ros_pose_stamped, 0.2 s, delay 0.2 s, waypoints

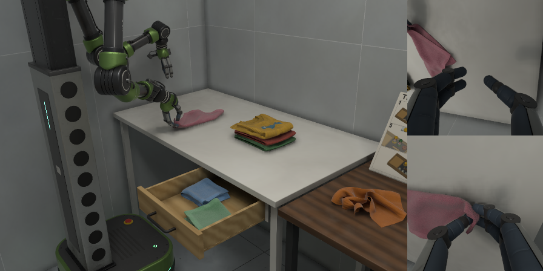R 354 -83 816, 29 9 -95, -95 -5 -30, 0, tips 0 -5 145, 12 4 146, -12 5 147. L 522 214 959, -2 -31 -95, 31 90 -30, 27, tips 0 23 146, 12 -22 147, -12 -21 147. Base. Camera -599 -1566 1479, 55 74 -38, 79 -61 -5
right_pose: {position: {x: 0.3543, y: -0.0835, z: 0.8159}, orientation: {x: -0.722, y: 0.674, z: -0.077, w: 0.134}}
right_gripper: {position: 0.0000}
right_thumb: {thumb_x: 0.0000, thumb_y: -0.0049, thumb_z: 0.1451}
right_index: {index_x: 0.0115, index_y: 0.0038, index_z: 0.1462}
right_middle: {middle_x: -0.0115, middle_y: 0.0045, middle_z: 0.1471}
left_pose: {position: {x: 0.5215, y: 0.2136, z: 0.9587}, orientation: {x: 0.155, y: 0.976, z: -0.155, w: 0.016}}
left_gripper: {position: 0.0274}
left_thumb: {thumb_x: 0.0000, thumb_y: 0.0227, thumb_z: 0.1457}
left_index: {index_x: 0.0115, index_y: -0.0222, index_z: 0.1470}
left_middle: {middle_x: -0.0115, middle_y: -0.0215, middle_z: 0.1469}
base: {forward: 0.0000, left: 0.0000, turn_left: 0.000}

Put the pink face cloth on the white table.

right_pose: {position: {x: 0.3518, y: -0.0673, z: 0.8159}, orientation: {x: -0.670, y: 0.731, z: -0.055, w: 0.114}}
right_thumb: {thumb_x: 0.0000, thumb_y: 0.0186, thumb_z: 0.1312}
right_index: {index_x: 0.0115, index_y: -0.0137, index_z: 0.1371}
right_middle: {middle_x: -0.0115, middle_y: -0.0160, middle_z: 0.1364}
left_gripper: {position: 0.0270}
left_thumb: {thumb_x: 0.0000, thumb_y: 0.0223, thumb_z: 0.1457}
left_index: {index_x: 0.0115, index_y: -0.0223, index_z: 0.1469}
left_middle: {middle_x: -0.0115, middle_y: -0.0211, middle_z: 0.1468}
base: {forward: 0.0000, left: 0.0001, turn_left: 0.000}
